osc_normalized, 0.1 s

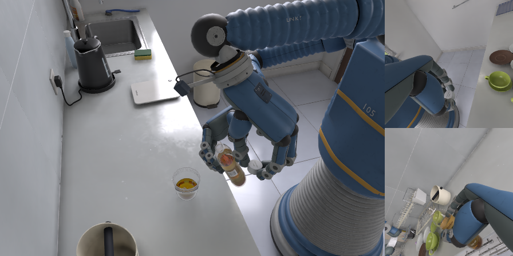R 709 59 1025, 22 96 -14, 90 -26 -35, 43, tips 27 40 197, 36 110 199, 7 109 199, -22 108 193. L 705 204 1164, 1 0 -100, 70 -71 0, 21, tips 25 -49 197, 41 -97 199, 10 -95 199, -19 -69 90. Camera 972 590 1702, -20 -70 -69, -96 28 0

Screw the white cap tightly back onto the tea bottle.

[-0.005, 0.134, 0.001, 0.000, -0.108, 0.001, 0.63, 0.000, 0.000, 0.000, 0.000, 0.000, 0.000, 0.000, 0.000, 0.000, 0.000, 0.000, 0.000, 0.000, 0.005, -0.010, 0.001, 0.002, -0.027, 0.91, 0.000, 0.000, 0.000, 0.000, 0.000, 0.000, 0.000, 0.000, 0.000, 0.000, 0.000, 0.000]
